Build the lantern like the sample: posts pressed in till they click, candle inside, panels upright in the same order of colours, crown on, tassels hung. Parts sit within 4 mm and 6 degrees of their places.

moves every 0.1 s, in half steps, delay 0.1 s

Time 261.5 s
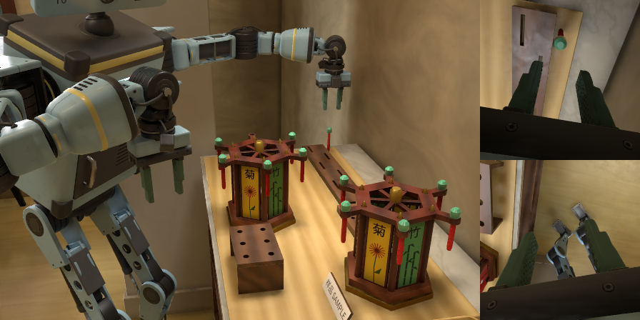C524 R457605454500600500416500446052e396566409 L578627645500600500600500506038e501566651

L500560504
L500530498
L500510500
hold
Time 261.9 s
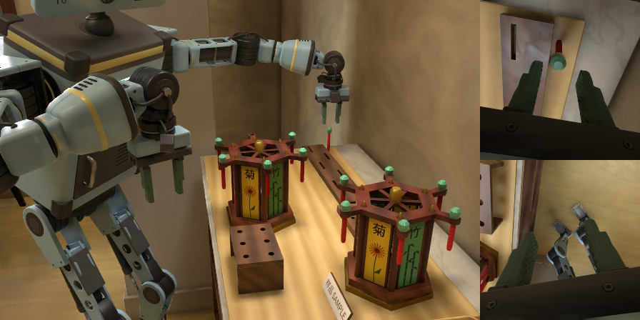C524 R457605454500600500416500446052e396566409 L578638646500600500600500506038e501570650

hold
L498532500
L496560502500500500476
L496548502
hold
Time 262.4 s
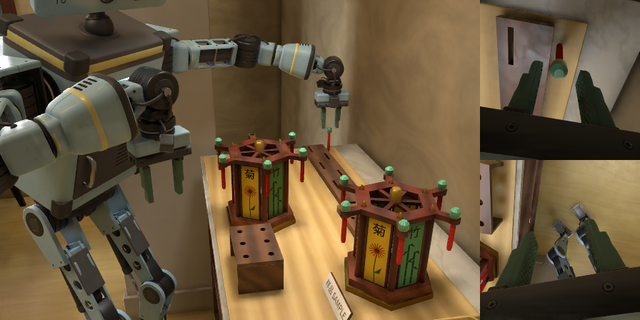C524 R457605454500600500416500446052e396566409 L577644646500600500600500506032e502573649

L500500500
L500496500
L500468498500500500495
L500434498e492468514
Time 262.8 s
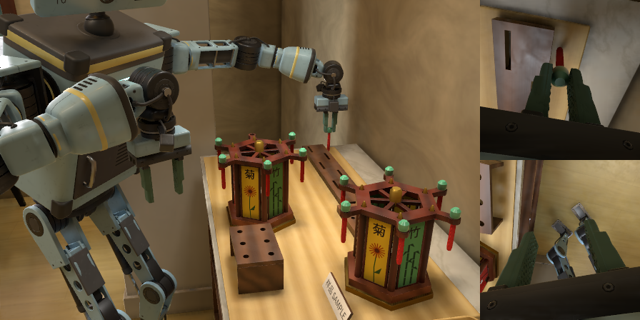C524 R457605454500600500416500446052e396566409 L577646646500600500600500506018e502573649

L498408496
L496398492
L494392488
L492394482
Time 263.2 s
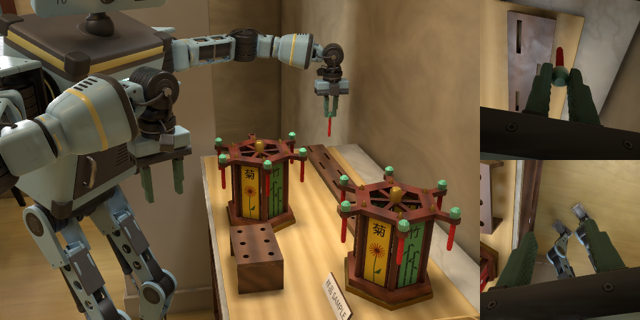C524 R457605454500600500416500446052e396566409 L577628645501600500600499506018e500566652

L488398474
L484400468
L480404458
L477412446
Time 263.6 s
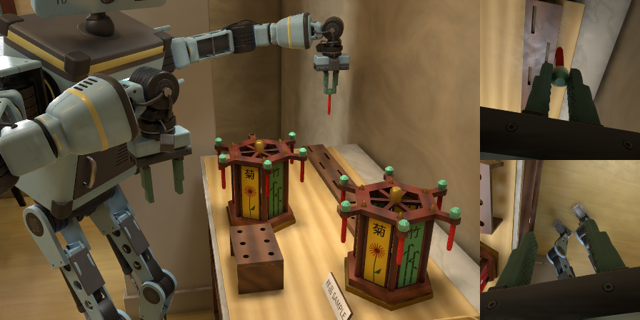C524 R457605454500600500416500446052e396566409 L574606640501600500600499506018e498561654

L471426434
L465440422e502478498
L459458412e500482496
L455476405e502492496
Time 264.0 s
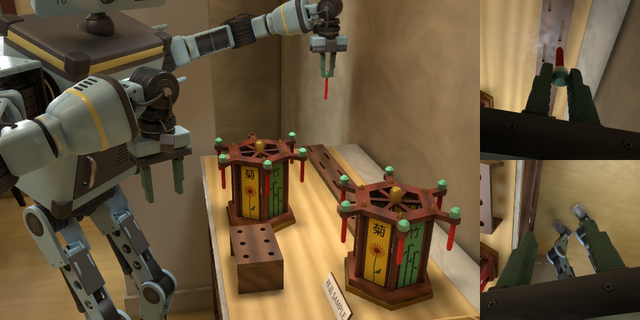C524 R457605454500600500416500446052e396566409 L568589627501600501600499506018e498556653

L453490403498500502500e504498494
L449498405e506496492
L443500407e506494492
L437502411
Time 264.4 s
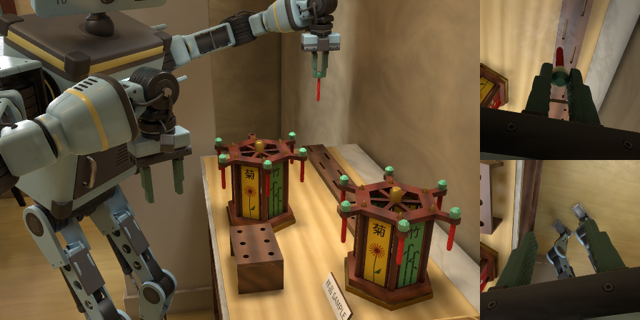C524 R457605454500600500416500446052e396566409 L557586607501600500600499506018e499555652

L433502417
L427500421
L421500425
L417500431
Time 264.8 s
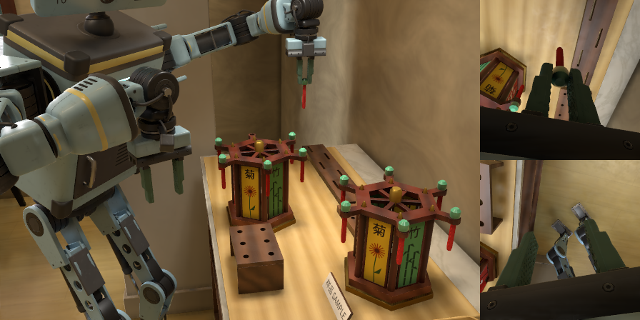C524 R457605454500600500416500446052e396566409 L543586589501600500600499506018e500554650

L413500435e508486486
L413500437e512484480
L413502437e516484474
L413508437e518484468
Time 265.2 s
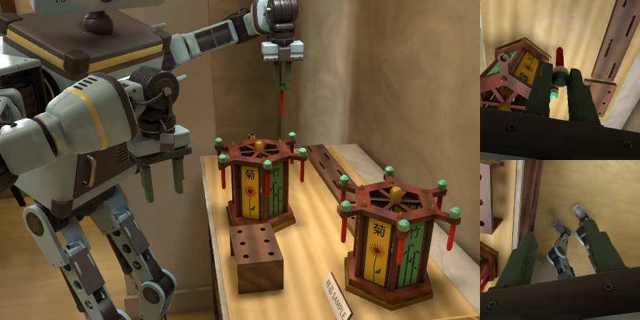C524 R457605454500600500416500446052e396566409 L524586575501600500600499506018e502551647

L419510443e518482464
L431516451e518488464
L456526469e514498476
L480528486e508506490
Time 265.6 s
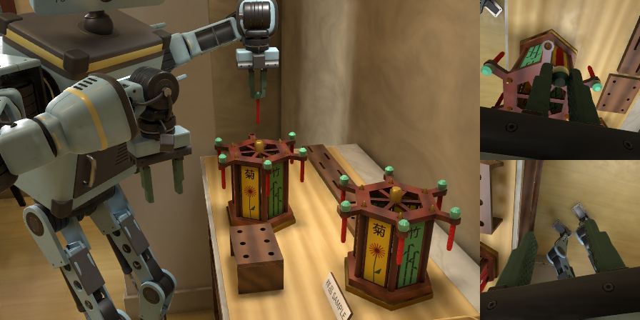C524 R457605454500600500416500446052e396566410 L507588563501600500600499506018e506548639

L494520496e502504498
hold
hold
hold
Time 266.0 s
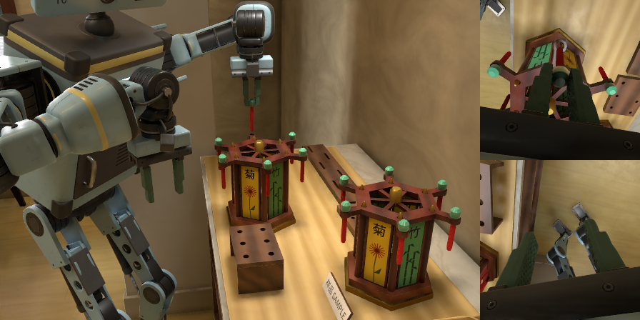C524 R457605454500600500416500446052e396566409 L504592561500600500600500506018e506549638

L502502500
L502504502
L502508502
L500512500
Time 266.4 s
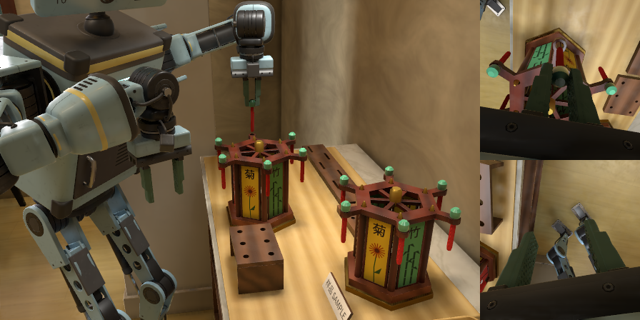C524 R457605454500600500416500446052e396566409 L504593561500600500600500506018e506549638

L500514500
L500514500
L500512500
L500510500
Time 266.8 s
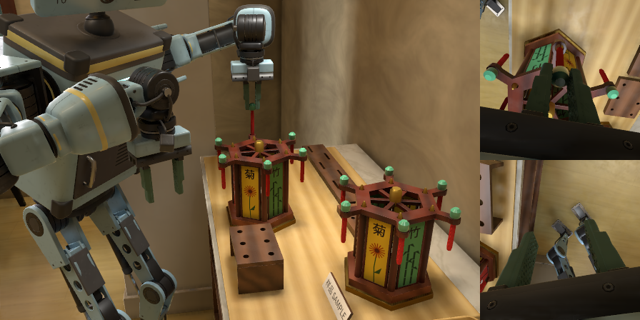C524 R457605454500600500416500446052e396566409 L504596561500600500600500506018e507550639

hold
L500502500
hold
hold
L500522500
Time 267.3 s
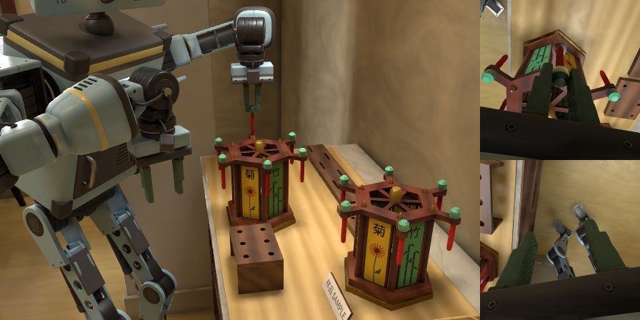C524 R457605454500600500416500446052e396566409 L504597561500600500600500506018e507551639

L500544500
L500556502
L500556502
L500552500
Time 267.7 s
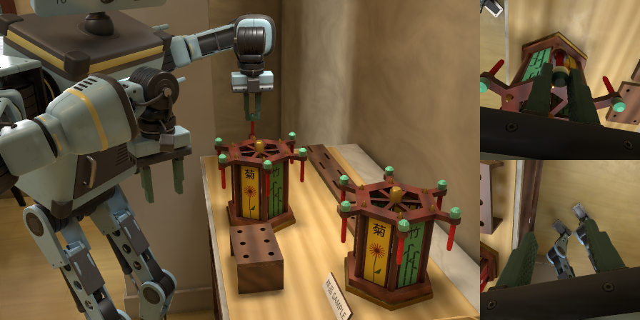C524 R457605454500600500416500446052e396566409 L504605561500600500600500506018e507554639

L500544500
L500526500
hold
hold
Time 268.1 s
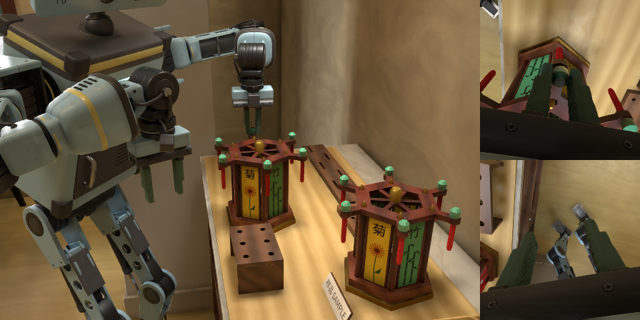C524 R457605454500600500416500446052e396566409 L504614562500600500600500506018e507558639

hold
hold
L500500500502500500516
hold
L500500500500500500500
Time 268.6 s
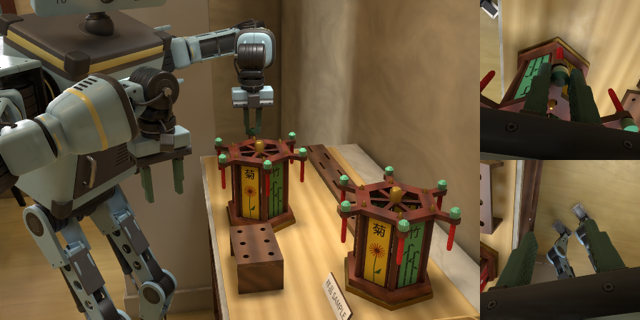C524 R457605454500600500416500446052e396566409 L504614561500600500600500506027e508558639

hold
L500494500
L500470500e498482500
L500440504e494470504
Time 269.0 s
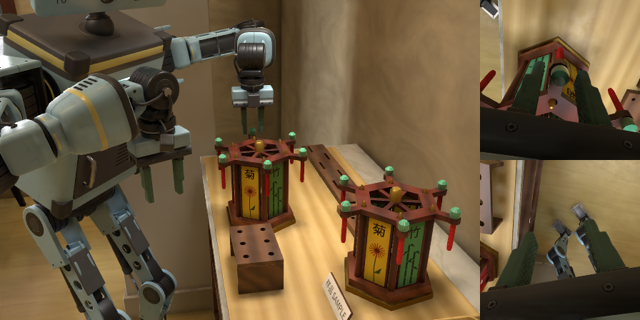C524 R457605454500600500416500446052e396566409 L504613562500600500600500506034e508558639

L496422524e484474524
L493418546e471476544
L491430558e465488550
L493444554
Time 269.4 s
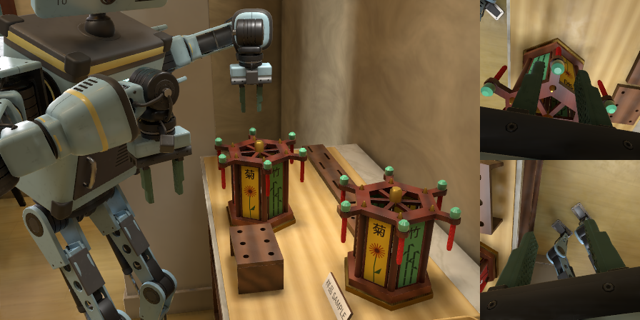C524 R457605454500600500416500446052e396567409 L503596568501600500600499506034e504553644

L496474532
L500492510
hold
hold
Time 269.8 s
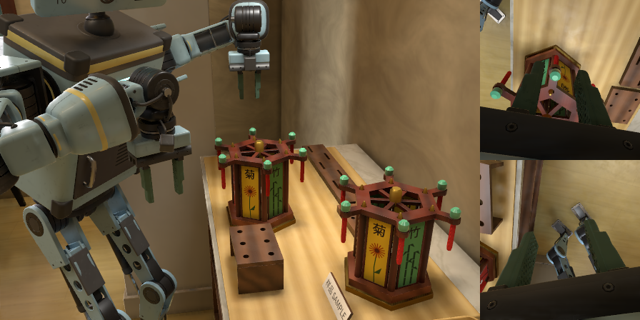C524 R457605454500600500416500446052e396566409 L503591574500600500600500506034e500552650

hold
hold
hold
hold
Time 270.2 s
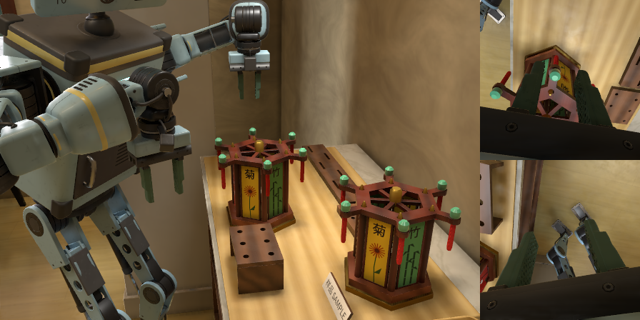C524 R457605454500600500416500446052e396566409 L503591574500600500600500506034e500552650

hold
hold
hold
hold
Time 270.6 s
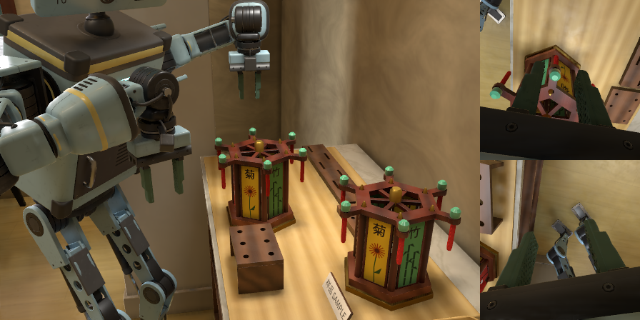C524 R457605454500600500416500446052e396566409 L503591574500600500600500506034e500552650

done
